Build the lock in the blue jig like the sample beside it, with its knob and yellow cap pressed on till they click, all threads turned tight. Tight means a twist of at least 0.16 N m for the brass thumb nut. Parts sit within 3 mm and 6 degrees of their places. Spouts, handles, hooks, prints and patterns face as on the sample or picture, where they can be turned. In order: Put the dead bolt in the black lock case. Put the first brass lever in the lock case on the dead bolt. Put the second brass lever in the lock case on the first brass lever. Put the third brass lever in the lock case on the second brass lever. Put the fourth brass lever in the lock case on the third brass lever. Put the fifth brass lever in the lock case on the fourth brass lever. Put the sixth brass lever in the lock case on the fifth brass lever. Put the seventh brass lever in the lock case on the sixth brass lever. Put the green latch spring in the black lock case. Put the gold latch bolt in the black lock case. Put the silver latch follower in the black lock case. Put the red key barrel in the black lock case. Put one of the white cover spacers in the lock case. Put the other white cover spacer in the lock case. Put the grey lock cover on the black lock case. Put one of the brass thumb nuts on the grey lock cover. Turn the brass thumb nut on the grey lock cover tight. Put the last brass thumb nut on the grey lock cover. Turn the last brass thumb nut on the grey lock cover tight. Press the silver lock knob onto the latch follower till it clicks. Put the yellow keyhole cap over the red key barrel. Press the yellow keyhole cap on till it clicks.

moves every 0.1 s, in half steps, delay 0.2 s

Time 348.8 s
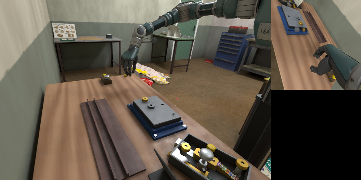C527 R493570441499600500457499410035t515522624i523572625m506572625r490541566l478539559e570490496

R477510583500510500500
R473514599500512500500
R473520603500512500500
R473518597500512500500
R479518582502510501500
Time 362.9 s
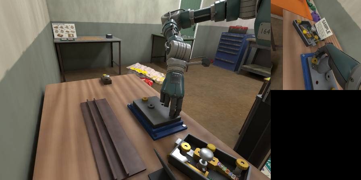C527 R536576359500600500471500404016t514531624i524563625m506561625r490540560l479540555e546507462

R503500497499614502500t501508498i499495498m500496498r500501498e514578437
R503500497500618500500t501508498
R501498496502618501500t501510497i499494498r500501499l500501499
R503498497502616501500t502514496i498493498m500495498e516562392
R503498497502600501500t503516496m500494498r500501499l500501499
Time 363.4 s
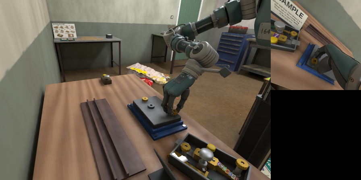C527 R536576359500600499406499465017t514530624i524562625m506561625r490541557l478541552e551526451

R503498497502560501500i499493498
R503498499i499493498
Rt504514496r499501500
Rt504511497i499495499m499495498
Rt502509498i499496499m500497499
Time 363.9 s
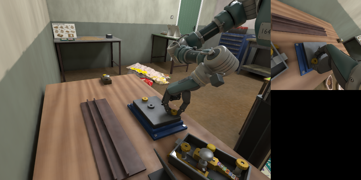C527 R536576359499600499405499530016t513530624i524562625m507561625r490542556l478542551e554536434

Rt501504499i500498499m500499499r501500500
R503494499502498501500t499500500i500500499m501500500
R503492499t500499500i500501500m500501500
R503490499500494500500t500499500i500502500m500502500
R501490498501462498500t500498500i500502500m500503500
